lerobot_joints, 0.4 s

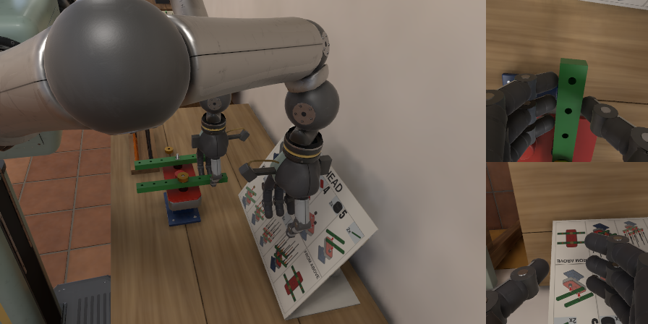R joints 134 52 -134 106 -76 23 46, 505 -357 287, -1 1 -100, 0 100 1, 34, tips 0 -26 145, 23 25 147, 0 26 147, -23 25 147. L joints 115 -3 -127 103 -48 17 -76, 445 -39 147, 0 0 -100, 0 -100 0, 20, tips 0 21 145, 23 -17 146, 0 -18 146, -23 -18 146. Torso joints 740. Base. Camera 259 -762 746, 28 76 -59, 95 -30 8
{"right_j1.pos": 134.4, "right_j2.pos": 51.8, "right_j3.pos": -134.1, "right_j4.pos": 105.5, "right_j5.pos": -76.4, "right_j6.pos": 23.4, "right_j7.pos": 46.3, "right_grip.pos": 27, "right_thumb_x.pos": 0.0, "right_thumb_y.pos": -26.1, "right_thumb_z.pos": 145.0, "right_index_x.pos": 23.0, "right_index_y.pos": 25.0, "right_index_z.pos": 146.9, "right_middle_x.pos": 0.0, "right_middle_y.pos": 25.5, "right_middle_z.pos": 147.1, "right_ring_x.pos": -23.0, "right_ring_y.pos": 25.2, "right_ring_z.pos": 146.8, "left_j1.pos": 115.5, "left_j2.pos": -3.1, "left_j3.pos": -126.6, "left_j4.pos": 103.3, "left_j5.pos": -47.8, "left_j6.pos": 16.9, "left_j7.pos": -75.6, "left_grip.pos": 16, "left_thumb_x.pos": 0.0, "left_thumb_y.pos": 20.7, "left_thumb_z.pos": 144.6, "left_index_x.pos": 23.0, "left_index_y.pos": -16.9, "left_index_z.pos": 146.1, "left_middle_x.pos": 0.0, "left_middle_y.pos": -17.5, "left_middle_z.pos": 146.2, "left_ring_x.pos": -23.0, "left_ring_y.pos": -18.1, "left_ring_z.pos": 145.9, "t1.pos": 740.2, "forward.pos": 0.0, "left.pos": 0.0, "turn_left.pos": 0.0}

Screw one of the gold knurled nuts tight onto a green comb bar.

{"right_j1.pos": 134.4, "right_j2.pos": 51.8, "right_j3.pos": -134.1, "right_j4.pos": 105.5, "right_j5.pos": -76.4, "right_j6.pos": 23.4, "right_j7.pos": 46.3, "right_grip.pos": 27, "right_thumb_x.pos": 0.0, "right_thumb_y.pos": -26.5, "right_thumb_z.pos": 145.1, "right_index_x.pos": 23.0, "right_index_y.pos": 25.8, "right_index_z.pos": 146.9, "right_middle_x.pos": 0.0, "right_middle_y.pos": 25.7, "right_middle_z.pos": 147.0, "right_ring_x.pos": -23.0, "right_ring_y.pos": 24.5, "right_ring_z.pos": 146.7, "left_j1.pos": 115.5, "left_j2.pos": -3.0, "left_j3.pos": -126.6, "left_j4.pos": 103.4, "left_j5.pos": -47.9, "left_j6.pos": 16.9, "left_j7.pos": -75.6, "left_grip.pos": 33, "left_thumb_x.pos": 0.0, "left_thumb_y.pos": 34.4, "left_thumb_z.pos": 144.2, "left_index_x.pos": 23.0, "left_index_y.pos": -29.8, "left_index_z.pos": 146.2, "left_middle_x.pos": 0.0, "left_middle_y.pos": -30.1, "left_middle_z.pos": 146.2, "left_ring_x.pos": -23.0, "left_ring_y.pos": -30.6, "left_ring_z.pos": 146.0, "t1.pos": 740.2, "forward.pos": -0.1, "left.pos": -0.1, "turn_left.pos": 0.0}
